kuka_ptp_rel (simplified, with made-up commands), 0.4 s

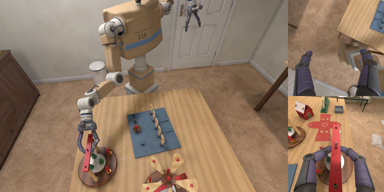R joints 26 16 78 80 -24 -55 70, 365 -767 205, 61 -55 -57, -66 -75 1, 18, tips 0 -18 145, 0 16 146. L joints 6 136 26 144 -46 30 -109, 290 301 459, 33 -11 -94, -23 -97 3, 126, tips 0 75 146, 0 -74 147. Torso joints 600. Base. Camera 811 -807 920, -49 50 -71, 74 67 -3

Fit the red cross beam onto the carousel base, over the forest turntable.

R: PTP_REL {A1 -0.52, A2 -0.06, A3 0.19, A4 -1.74, A5 0.33, A6 1.93, A7 -0.58}
R: GRIP(2.6)
